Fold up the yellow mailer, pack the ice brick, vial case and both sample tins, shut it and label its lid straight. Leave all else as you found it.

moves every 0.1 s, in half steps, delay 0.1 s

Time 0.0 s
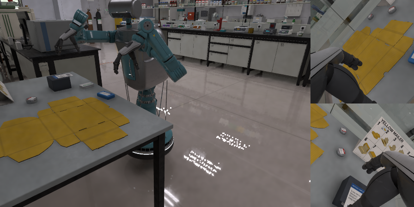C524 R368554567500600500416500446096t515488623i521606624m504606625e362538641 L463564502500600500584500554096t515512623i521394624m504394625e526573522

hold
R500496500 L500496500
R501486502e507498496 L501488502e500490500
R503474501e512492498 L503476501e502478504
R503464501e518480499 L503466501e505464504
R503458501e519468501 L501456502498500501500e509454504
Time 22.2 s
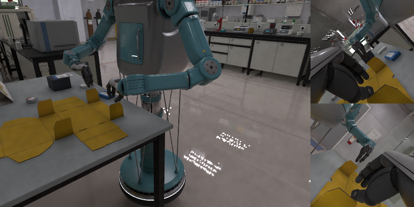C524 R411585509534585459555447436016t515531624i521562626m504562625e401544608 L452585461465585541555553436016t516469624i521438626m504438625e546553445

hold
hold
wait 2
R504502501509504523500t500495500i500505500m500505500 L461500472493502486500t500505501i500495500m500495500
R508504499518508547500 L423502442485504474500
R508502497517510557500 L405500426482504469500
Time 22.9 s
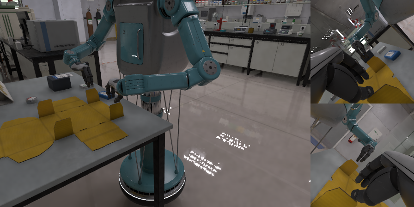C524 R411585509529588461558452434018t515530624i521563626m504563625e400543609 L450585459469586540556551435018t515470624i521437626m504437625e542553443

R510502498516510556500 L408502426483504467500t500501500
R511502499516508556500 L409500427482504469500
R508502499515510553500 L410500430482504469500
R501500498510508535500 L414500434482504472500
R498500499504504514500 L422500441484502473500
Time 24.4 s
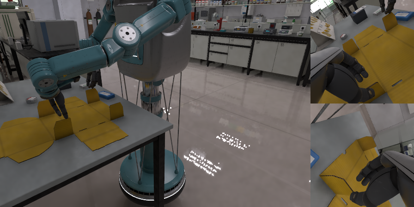C524 R411586509473593477564500423026t515527624i521567626m504567626e399543608 L410586426517597514564500423025t515473625i521433626m504433626e472522434

R488540490 L508542507
R491532492 L506534505
R495520496 L505518504
hold
hold
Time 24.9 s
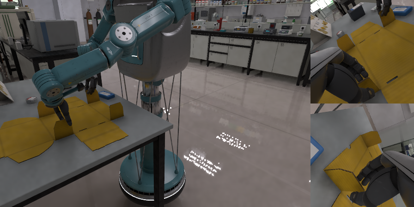C524 R409594507473593477564500423026t515527624i521567626m504567626e400545606 L412595427517597515564500424025t515473625i521433626m504433626e469523438

hold
hold
hold
Rt500506500i500493500m500495500 Lt500494500i500507500m500505500
hold
Ri500493500m500494500 Lt500494500i500507500m500506500
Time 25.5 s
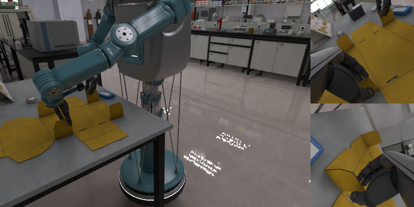C524 R409594507473593477564500423020t515529624i521563626m504565626e400545606 L412595427517597514564500423020t515471625i521437626m504435626e469523437

Rt500505500i500493500m500494500 Lt500495500i500507500m500506500
Rt500504500i500493500m500494500 Lt500495500i500507500m500506500
Rt500504500i500492499m500494500 Lt500495499i500508499m500506499
Rt500505500m500494500 Lt499495500m500506500
Rt500505500m500494500 Lt499495500m500505500
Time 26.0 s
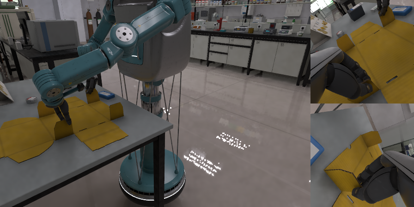C524 R409594507473593477564500423004t515536625i521553626m504556626e400545606 L412595427517597514564500423002t516463624i521447626m504444625e469523437

R498502499t500505498i500495498m500498498 L500502500t500499500m500502500
R498506499t502516494i499488495m500496497 L502506501t501489496i499509497m500502498e490494505
R495506496505500494500t503526487i498481491m500493495 L502508501t503478490i498516493m500506496e492494506
R488502490514500483500t504529486i497480490 Lt504469485i498521490m500508495
R482500482521500476500i497479489m501492496
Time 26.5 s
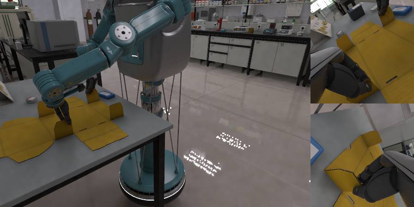C524 R409595507476595480564500423000t515539624i521551625m504552624e400545605 L412595427517597515564500423000t515461624i518449625m504448624e468522438

R477500478523500473500 Li501522489m501508496
R476502479523498473500t503528487m501493497
R476504479523500473500i497479490
R477506478523500473500
R477508478523500473500
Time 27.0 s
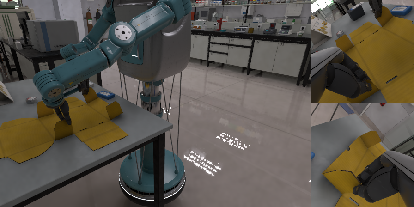C524 R405594503500600500564500423000t516539624i521551625m505552624e393546591 L412595427517597514564500424000t515461624i520449625m504448624e468522438

R477510478526500472500
R476512479526500472500
R477516480523500473500
R479518482523500473500
R480520483522500474500
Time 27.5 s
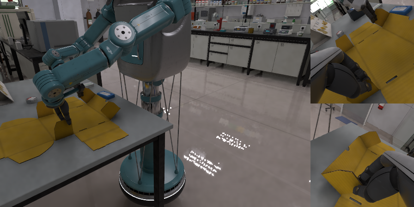C524 R400595498525594521565499424000t515539624i521551626m505552624e390545574 L412595427517597515564500424000t515461624i520449625m504448624e468521438

R480524483521500479500
R480526483513500488500
R483530486503500500500 Lt504470485m500507497
R484532488492500512500
R487536491483500520500
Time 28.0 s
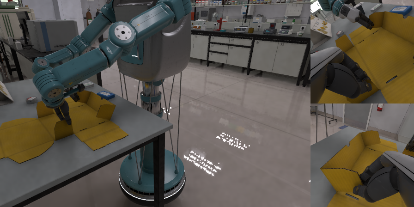C524 R396600494536588530564500424000t515540624i521551626m505553625e390543558 L412595427517597515564500424000t515461624i520449626m504448624e468521438

R490538497479500524500
R494538498479500527500
R496532499485500521500
hold
R499512502
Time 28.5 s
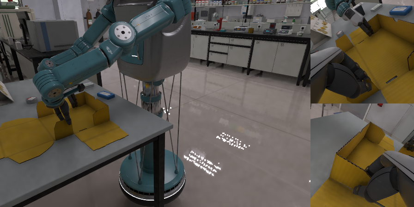C524 R393607492520597516564500423000t515540624i521551626m505553625e391546564 L412595427517597515564500424000t515461624i520449626m503448624e468521438

hold
hold
L498506499497498503500e540538481
L503506503493498508500e577568469
L510504506491500511500
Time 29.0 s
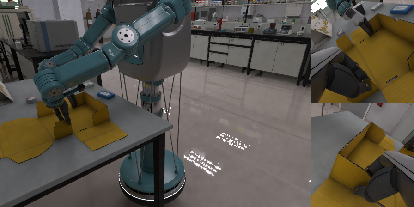C524 R393607492520597516564500423000t515540624i521551626m505553625e392546564 L412595427515598513565500424000t515461624i520449625m503448624e470524437

R500506503 L512504508491500511500
L511504509492498509500
L512504510490498512500
Rt504527487i498478489 L518504513483500520500
R499504502 L524506518478500526500
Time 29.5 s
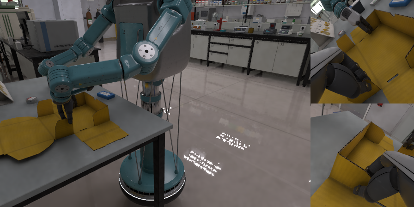C524 R393607492520597516564500423000t515540624i521551626m505553625e392546564 L413595428504600503566500425000t515461624i520449626m503448625e488536432

L526508522475500529500
R499502502 L524510524474500530500
L524514524474500530500
L526518522474502528500t503470485m501506497
R500504500499500502500 L526522522474502528500
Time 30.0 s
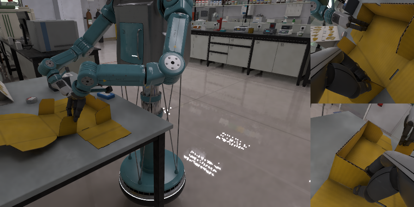C524 R393607492519597516564500423000t515539624i521550625m505553625e392546564 L418595433477595480566500425000t515461624i520449626m503448625e510546431

R500502500 L526524522475502529500
L526528522477504530500
L523534522482506530500
L520540523493512526500
L517544523503516521500t505471486m501508495
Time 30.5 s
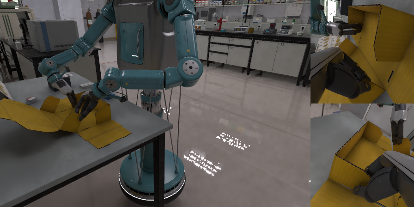C524 R393606492519597515564500423000t515539624i521550625m505553625e392546565 L422597438451580464563505423000t514460624i520449626m504448625e528551436

L514550520511518515500
L511554515515516510500
L508554509515512507500
L505546512512510505500
L504534511
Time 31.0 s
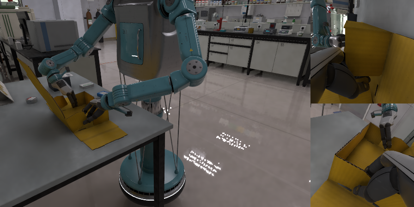C524 R393606492519597515564500423000t515539624i521550625m505553625e392546565 L424605442437574478552520417000t510458622i521446626m504446625e532550436

L500524506503504500500
L497524503
L497526503498504499500
hold
Rt506527487m500490495
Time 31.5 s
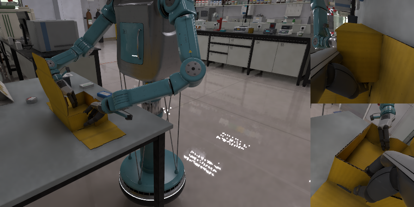C524 R393607492519597516564500423000t514539624i521550625m505554626e392546565 L424607443435574480551522416000t510458622i521446626m504446625e531552438

hold
hold
L500520503499502502500
hold
R497500497
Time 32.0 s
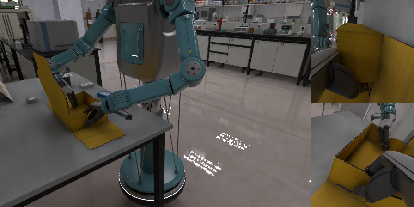C524 R393607492519597516564500423000t514539624i521550625m504554626e392546565 L424608443436574481551522417000t510458622i521446626m504446625e531552438

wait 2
R497500497t504519493i498486494m501494497
R497498497t501505499i500497499m500498500
R497498497t500499500i500501500m500501500
R497498497t500499500i500501500m500502500
Rt500499499i500502499m500502499
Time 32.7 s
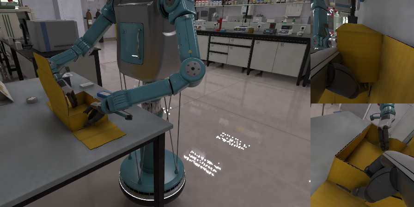C524 R393606492519597515564500423001t515537624i522551626m504555626e391546565 L424608443436574481551522417000t510458622i521446626m504446625e531552438

R498498499t500499499i500502499m500503499
R500498500t500494500i500513501m500507500
R500498500t500488500i499516500m500511500
R498498499t501484500i499518500m500514500
R497494497t501484500i499516500m500514500
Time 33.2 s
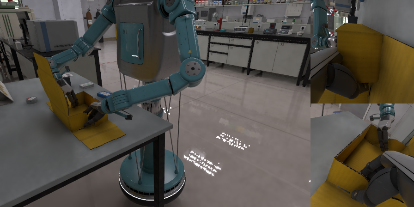C524 R393605492519597515564500423021t514528624i522564625m504564625e391546565 L424608443436574481551522417000t510458622i521446626m504446625e531552438

R492472493t500490500m500511500
R487446491
R472422499494500500500t500499500
R457414516489500501500
R444426544479502500500
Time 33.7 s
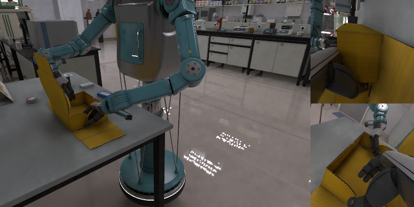C524 R389592492518598512564498423047t515516624i521578626m504577625e388543567 L424608443436574481550522417000t510458622i521446626m504446625e531552438

R434448567472502499500
R430476582467502498500
R430500585469502500500
R436534577474502499500
R445558567482502500500
